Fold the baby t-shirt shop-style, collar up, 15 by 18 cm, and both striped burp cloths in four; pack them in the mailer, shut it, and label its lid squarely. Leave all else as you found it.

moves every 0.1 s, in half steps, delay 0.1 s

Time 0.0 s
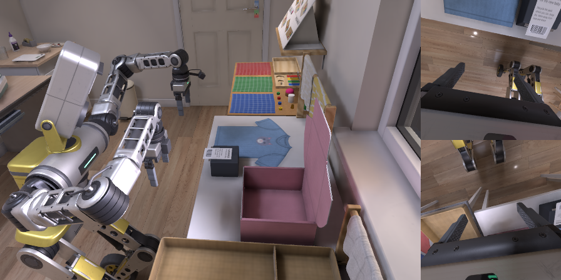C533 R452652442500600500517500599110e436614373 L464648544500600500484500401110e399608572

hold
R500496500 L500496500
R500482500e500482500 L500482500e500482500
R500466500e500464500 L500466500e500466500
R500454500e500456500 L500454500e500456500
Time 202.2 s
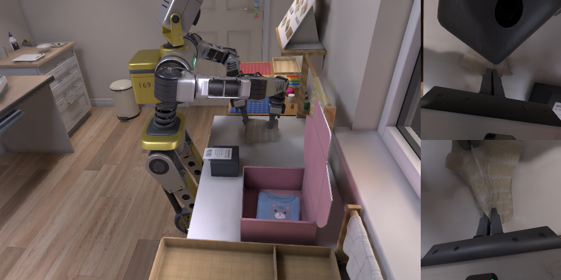C533 R559684558485599503514500599004e533607498 L532675562524597496486500401002e517625636

R509448473500512500500 L511448486500512500500
R505452470500514500500 L510450484500514500500
R500454469500518500500 L508454480500518500500
R497456463500520500500 L506458477500520500500
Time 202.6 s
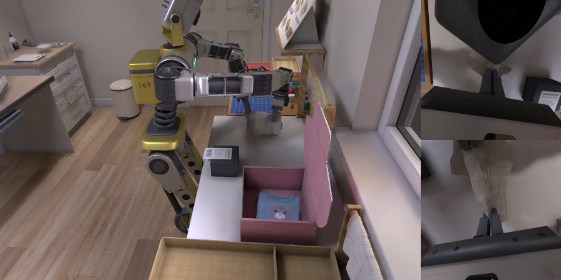C533 R561671552485599504525500597004e536598487 L535662558523597494475499403002e523618633

R496458457500522500500 L505460475500522500500
R496462453498522501500 L504460473500522500500
R495462451498522501500 L504462471500522500500
R495466449501522502500 L504466469500522500500
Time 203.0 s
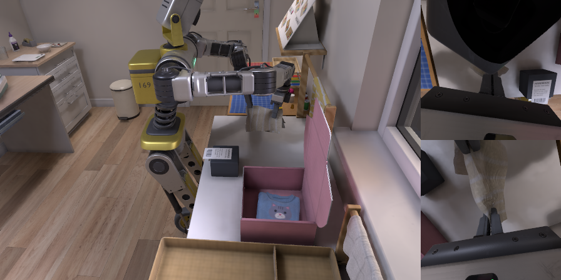C533 R560662542486599506540500592004e536591474 L536653553522597490460499408002e528614628

R493470445501522502500 L502470468500522500500
R491474446500522500500 L500474469500522500500
R490478449498524501500 L500478469500524500500
R491482451498524501500e484478450 L497482468500524500500
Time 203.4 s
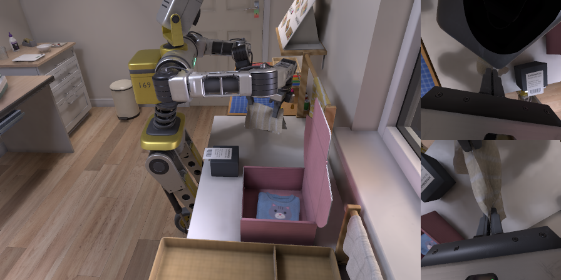C533 R558655530487599509555499583004e533587460 L536647546520597486445500417002e532611622

R488484450500524500500 L497484468499524498500
R484484450500524500500 L497484468500524500500
R479488450500524500500 L496486466500524500500
R478490451500524500500 L496488466500524500500
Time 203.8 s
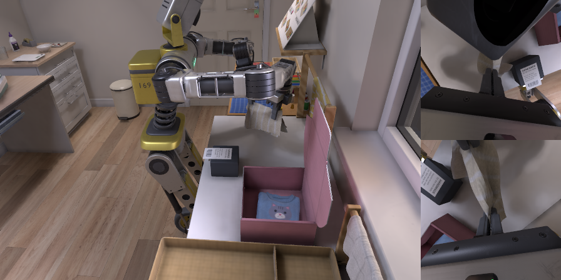C533 R556652521489599511568500573004e530584451 L536644539517597483432500427002e535610617

R477492449498524501500 L495492464500524500500
R477494449498524501500 L493494463500524500500
R475496450501524502500 L493496463500524500500
R475498450501524502500 L493498463500524500500
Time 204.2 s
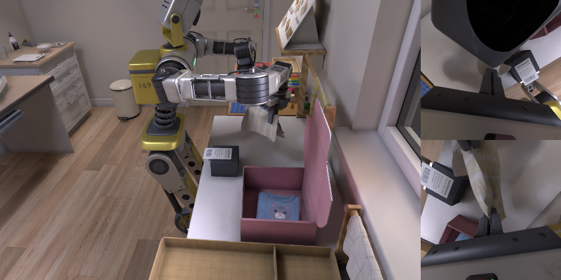C533 R551650510491599513580500560004e523582440 L534642531514597481420500441002e537609611

R474498448500524500500e458490452 L494500461500524500500
R473500446500524500500e456492453 L493500459500522500500e509494469
R472500449500522500500 L490500458500522500500e507490465
R475500454498520501500 L491500460499520498500
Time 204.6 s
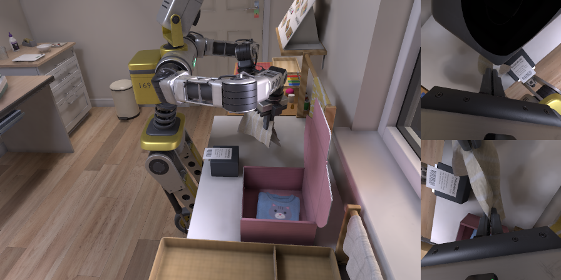C533 R545650498493599515590499544004e514581428 L533641523510597479410500456002e539608603

R478500460498518501500 L492500466500518500500
R482500469498514501500 L495500476500514500500
R487500479500510500500 L496500482498510501500
R493500490
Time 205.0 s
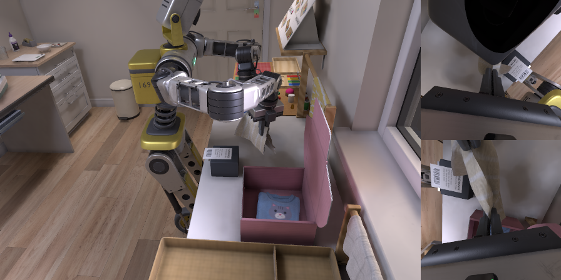C533 R539650489495599515595500531004e504582420 L531641515507597477405500469002e540607596

hold
L500500500
hold
hold
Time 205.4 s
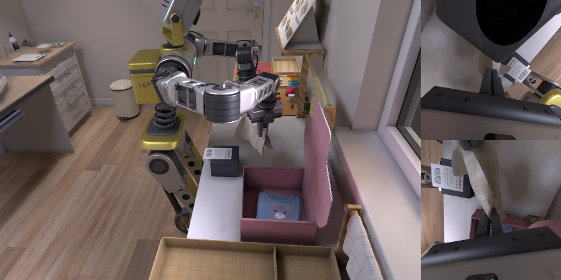C533 R539650488495599515595500530004e504582419 L531641514507597476405499470002e540607596

hold
hold
hold
hold
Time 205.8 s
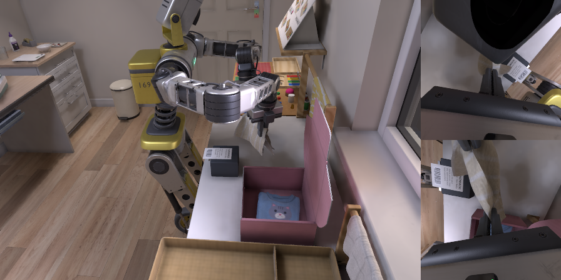C533 R539650488495599515595500530004e504582419 L531641514507597476405499470002e540607595

hold
B500500498
B500500496
B500500495
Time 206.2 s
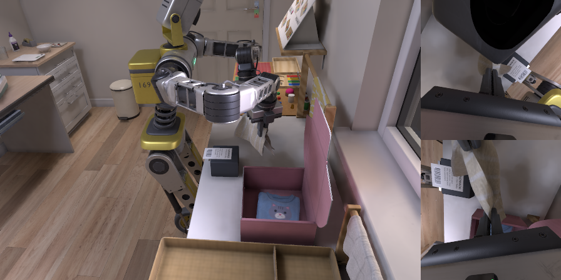C533 R539650488495599515596500530004e503582419 L531641514507597476404499471002e540607595

B500500494
B500500492
B500500490
B500500489
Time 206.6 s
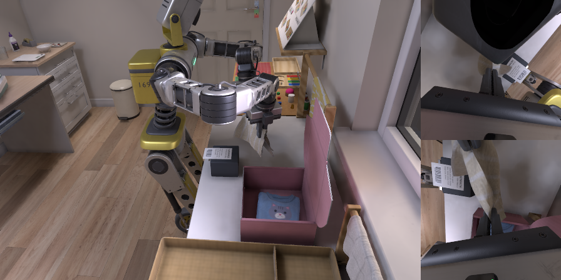C533 R537650486496599516596500528004e501582418 L530641512506597476404499473002e541607594

B500500487
B500500486
B500500485
B500500485
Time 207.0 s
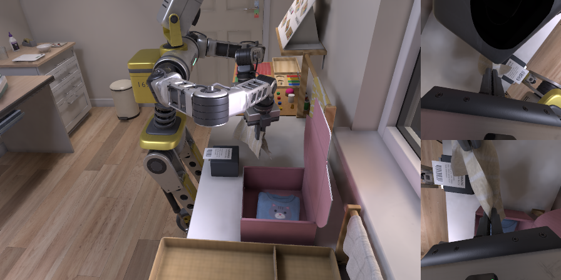C533 R535650482496599516597500523004e495582416 L529641508505597476403499477002e544607589

B500500484
B500500483
B500500483
B500500483
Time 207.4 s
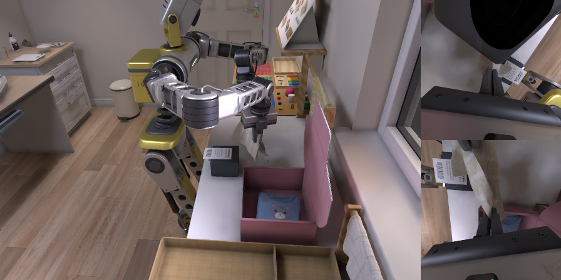C533 R533650478497599516598500519004e490582414 L528641505504597476402499482002e546607585

B500500483
B500500483
B500500484
B500500484
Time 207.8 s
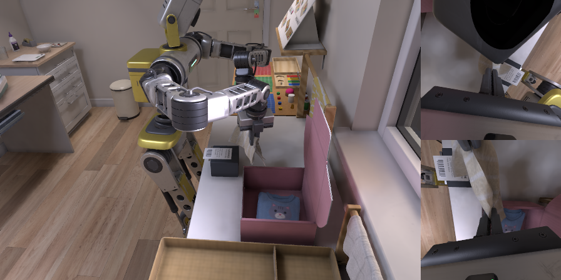C533 R529650474498599516599500513004e482582412 L526641501502597476401499487002e549607579

B500500485
B500500486
B500500487
B500500488
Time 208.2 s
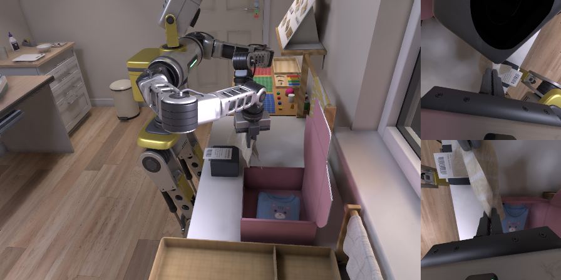C533 R526650471499599516600500509004e478582411 L524641498501597476400499491002e550607576

B500500489
B500500490
B500500492
B500500494
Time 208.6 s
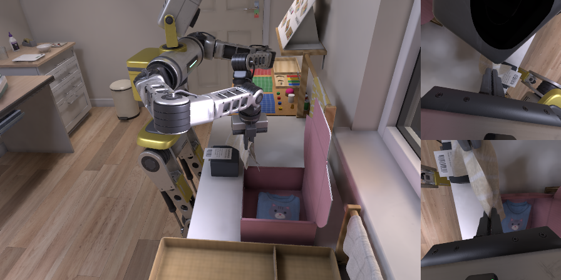C533 R524650468499599516600500505004e473582410 L523641495501597476400499495002e552607572

B500500496
B500500497
hold
hold
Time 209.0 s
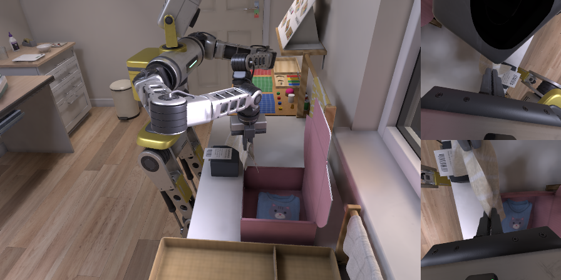C533 R523650467499599516600500505004e472582410 L523641495500597476400499496002e552607571

hold
hold
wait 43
R496500493 L497500495
R491500487500502500500 L493500486500502500500
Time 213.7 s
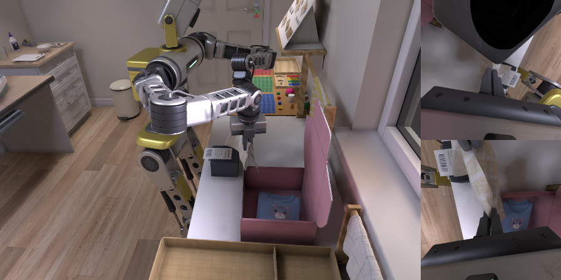C533 R523650467499599516600500505004e471582410 L522641494500597475400499496002e552607570

R487498478500504500500 L488500477500504500500
R480498470500506500500 L487500470500506500500
R477500462498506501500 L484498463500506500500
R475500459498508501500 L480498461500506500500
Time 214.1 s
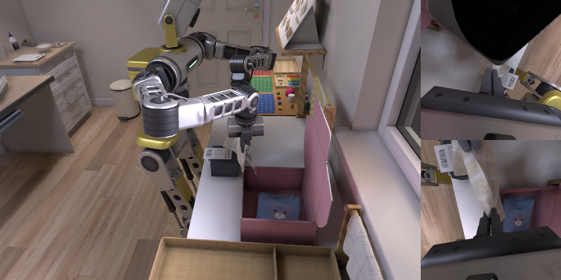C533 R520650462500599516600500501004e463584407 L520641489499597476400499499002e551607564

R473500460500508500500 L479500459499508498500
R473500460500506500500 L479500459499508498500
R472500458498508501500 L478500460500506500500
R472500458498508501500 L478500460500506500500
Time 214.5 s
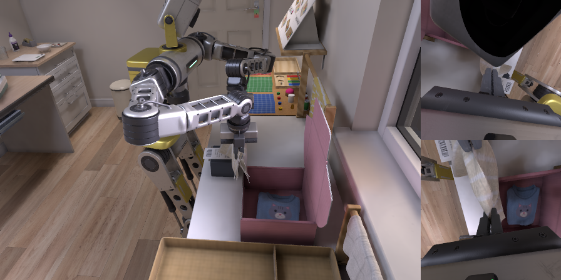C533 R515650454501599516600500497004e455586406 L516641481499597476400500504002e548606557

R470500459500506500500 L475500459500506500500
R469502455500504500500 L473502455500504500500
R467506452498504501500 L470506453500504500500
R466508454498504501500 L470508453500504500500
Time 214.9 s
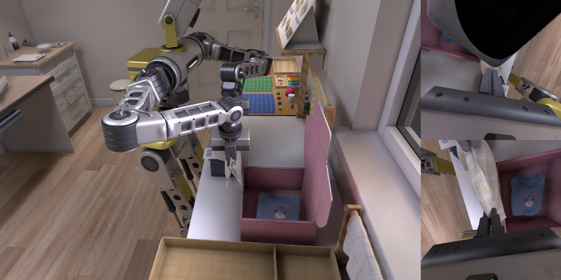C533 R508650444501599516600500492004e442589405 L510642472498597476400500507002e543605547

R468510458500504500500 L472510458500504500500
R473514464500504500500 L478514464499504498500
R485518474500504500500 L485518474499504498500
R494522483499504498500 L494520483499504498500
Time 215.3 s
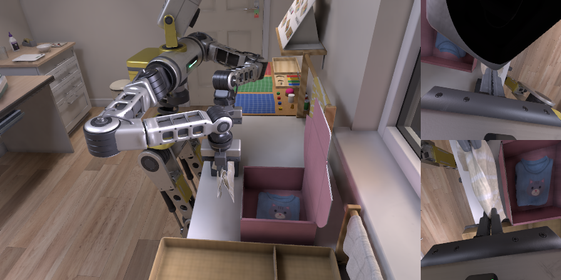C533 R501652435502599515599500490004e431593407 L504644462498597476401500510002e537605538

R499532489498502496500 L500530491498502496500
R500542491500500496500 L501542493498500496500
R499546494500500496500 L502546495500500496500
R503544496500502496500 L500544496500500496500
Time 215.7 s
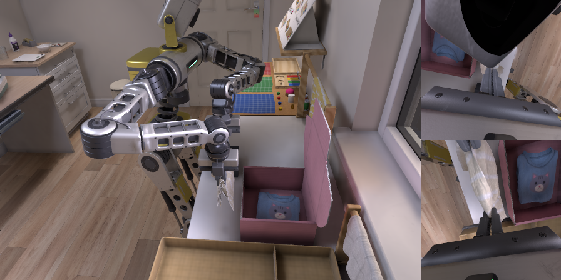C533 R500660432504599515599497488004e429594407 L504652459500597476401503512002e535608537

R504534498498500496500 L501536497
R502524499 L502526499499500498500
R500514500 L503512501
hold
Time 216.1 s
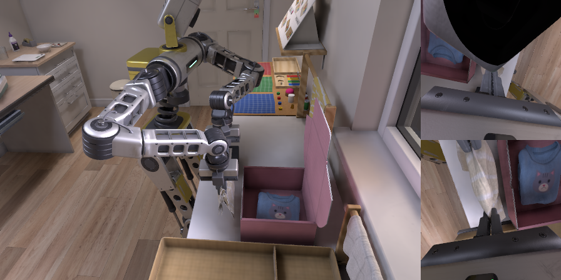C533 R501667432506599514599495489004e429595407 L504659458502597475401505512002e534611537

hold
hold
hold
hold
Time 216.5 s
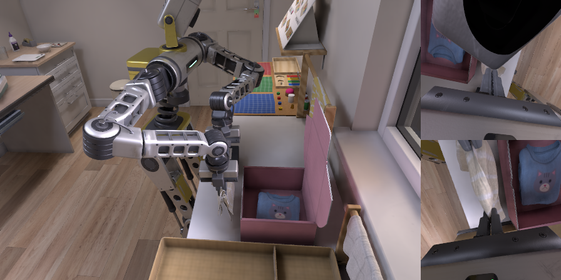C533 R501668432506599514599495489004e430595407 L504659459502597475401505512002e534611537

hold
hold
hold
hold
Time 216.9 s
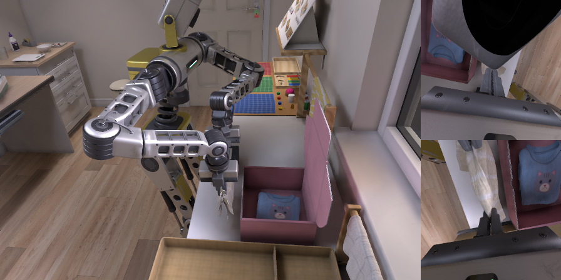C533 R501668432506599514599495489004e430595407 L504659459502597475401505512002e534611537

hold
hold
hold
hold
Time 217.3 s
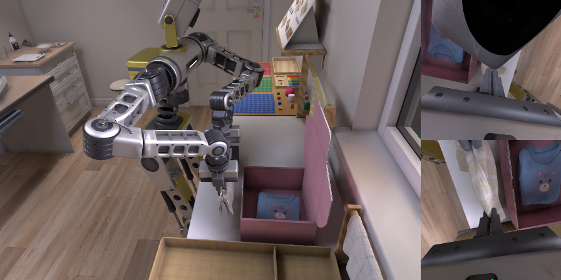C533 R501668432506599514599495489004e430595407 L504659459502597475401505512002e534611537

hold
hold
hold
hold
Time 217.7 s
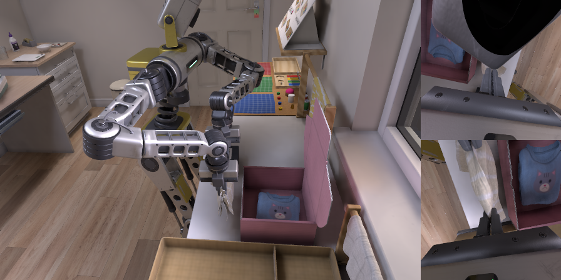C533 R501668432506599514599495489004e430595407 L504659459502597475401505512002e534611537

hold
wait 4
R504500500501502497500 L504500500
R511500499 L511502499
R517500498 L519502497499500498500
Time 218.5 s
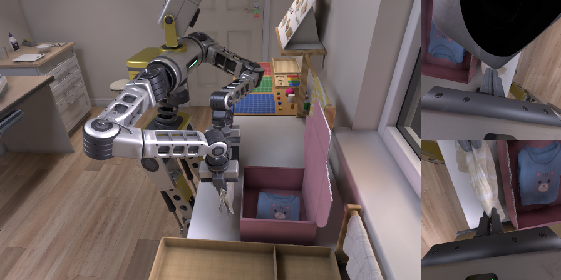C533 R501668432507599515599494488004e429595407 L505659459502597475401505512002e534611537

R523502497499500498500 L526502498
R528502497501500497500 L532502497501500497500
R530502496501500497500 L534504496501500497500e507490505
R530502496500500496500 L534504496
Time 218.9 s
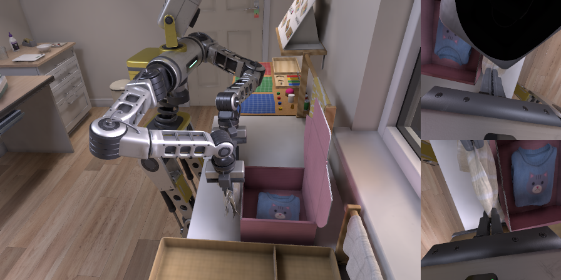C533 R507668431509598515599493488004e434594406 L510660458504597475401507512002e535611538

R530502496 L537506497498500496500
R528502497500502496500e526490498 L536506495498500496500e504502504
R528502497e526490498 L537506497500500496500e504498504
R528500497498500496500 L535506498
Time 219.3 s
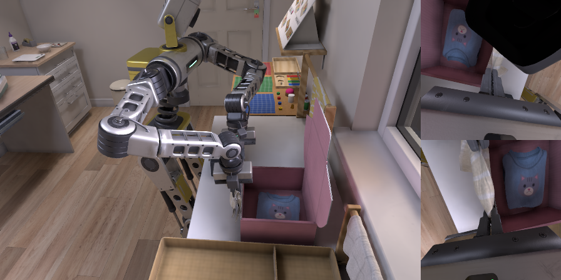C533 R513668430511598515599490488004e440593405 L518661457506597475401509511002e537610540

R526504498498500496500 L537508497500500496500
R528502497500500496500 L537508497
R528502497 L537508497
R526502498500500496500 L534510496498500496500
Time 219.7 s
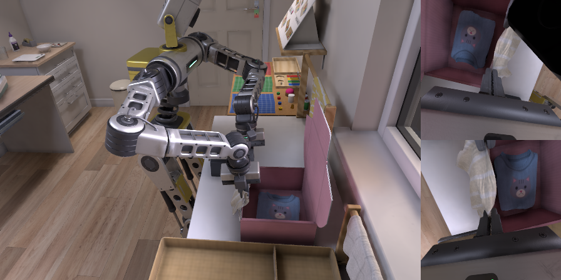C533 R519669430514598515599488488004e445592405 L526663456508596475401511511002e538610541

R525504496 L532512497500500496500
R523504497498500496500 L530512498500500496500
R523506497 L529514499
R521510498501500497500 L529518499501500497500
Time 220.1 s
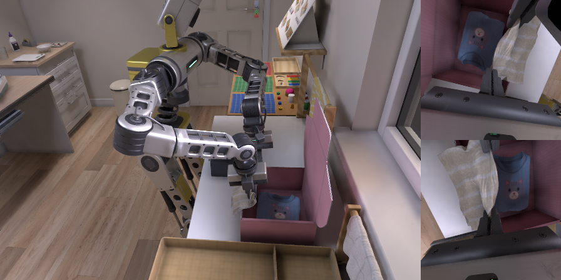C533 R525670429516598514598486488004e450591405 L533665456510596474402513511002e538610541

R519512497501502497500 L526522498501500497500
R519516497 L521524498
R519520497499500498500 L520528499500500496500
R519524497498500496500 L520532499
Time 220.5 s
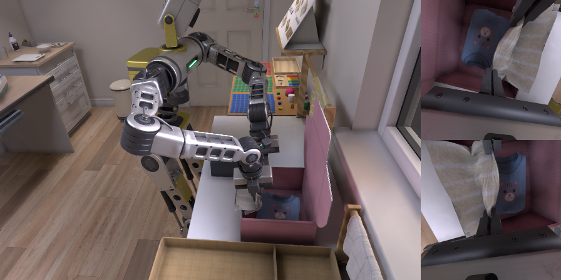C533 R530674429517597514598484488004e456592405 L539671455512596474402515511002e537613541

R517524498 L520532499
R519524497501500497500 L521530498499500498500
R521524496501500497500 L522530500
R521524496498500496500e527502504 L522530500500500496500
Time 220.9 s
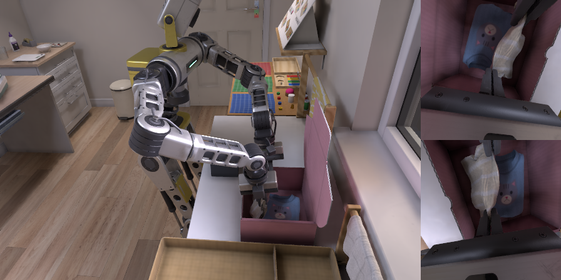C533 R533679429519597514598483488004e459594406 L543677455513596474402516512002e536615541

R521524496498500496500 L524530499
R522522496500500496500 L526528498500500496500
R524524495500500496500 L526526498500500496500
R527520495500500496500 L527524500500500496500
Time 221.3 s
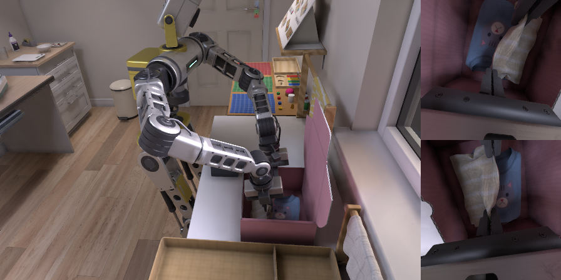C533 R538684428521597514597480488004e465595407 L548683454515595473402519512002e534618540

R527516495500502496500 L529520499500500496500
R527512495 L530516498
R522508496498500496500 L528512497501500497500
R518504496 L520508499
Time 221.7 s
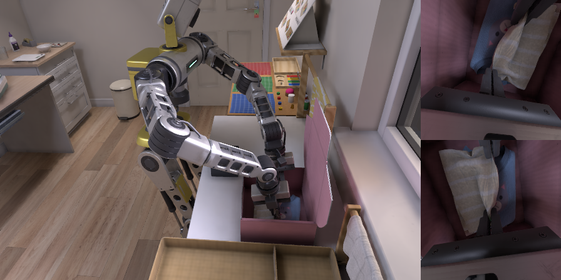C533 R544688428524596513597478488004e470597409 L554688453517595473403521512002e532619538

R513502496 L514506502501498497500
L510504502
R501500497
hold
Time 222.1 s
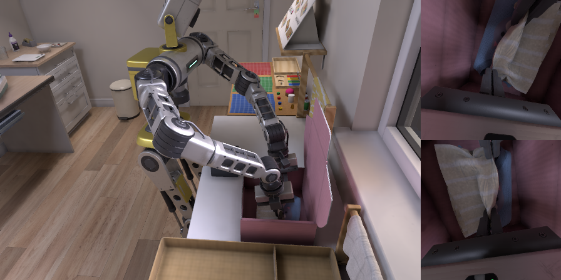C533 R547688427524596513597477488004e472598410 L557689453518594473403522511002e530620536

hold
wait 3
R505498497500500500510 L503500501502500499510
R513498496500500500524 L504498503502500499515
R514496497 L503498501
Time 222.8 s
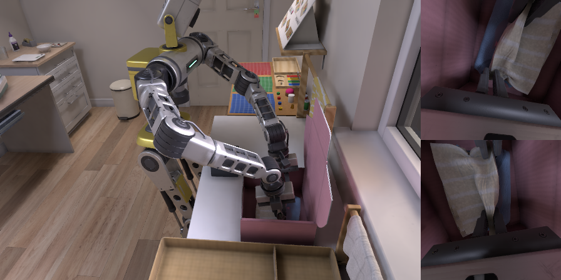C533 R548688427524596513597477488028e474598410 L557688453518595473403522512017e530619536

R513496498502500499508 L502498499500500500506
R513496498 L499496498
R511496499500500500500 L499496498
R509494500 L500494500
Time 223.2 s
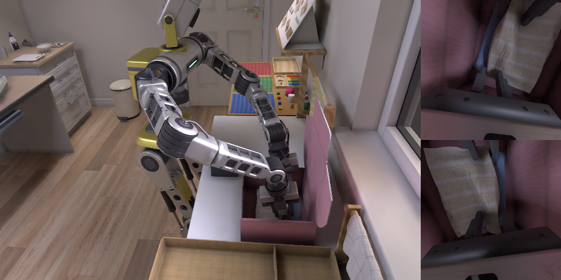C533 R551688426525596514597477488036e475599411 L557688453518595473403522512023e530619536

R508492498 L500490500
R508490498 L501488502
R508488498500500500503 L499488503500500500503
R506488499 L501484502
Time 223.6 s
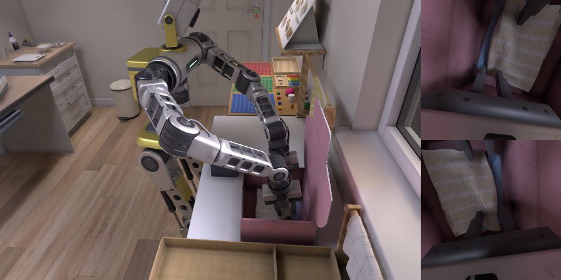C533 R552686426525596513597477488036e476598411 L557686453519595473403522512025e531618537

R506488499 L501482502
R504486500 L500482504e514486506
R502486499 L500482504
R500490500 L501488502
